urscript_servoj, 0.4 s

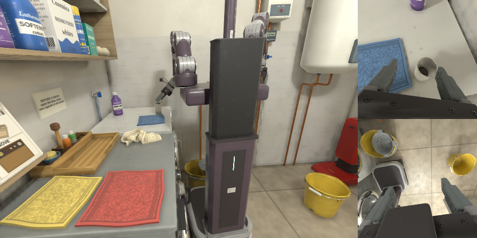R joints 43 9 40 94 0 37 -43, 323 -433 206, 0 0 -100, 0 -100 0, 94. L joints 1 32 33 106 -104 42 -13, 437 340 138, 26 66 -71, 92 -38 -2, 78. Torso joints 816. Base. Camera -848 353 416, 93 -12 -34, -14 -99 -4
servoj([0.7491, 0.1566, 0.6911, 1.6478, -0.0018, 0.6462, -0.7476]) # right
rq_move(0) # right
servoj([0.0187, 0.5594, 0.5781, 1.8567, -1.8215, 0.7357, -0.2249]) # left
rq_move(45) # left
set_torso([0.816])
set_base([0.000, 0.000, 0.0000])

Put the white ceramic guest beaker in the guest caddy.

servoj([0.7501, 0.1562, 0.6910, 1.6483, -0.0001, 0.6468, -0.7499]) # right
servoj([-0.0211, 0.5715, 0.5603, 1.8355, -1.8148, 0.7167, -0.2602]) # left
set_base([0.000, 0.000, 0.0002])
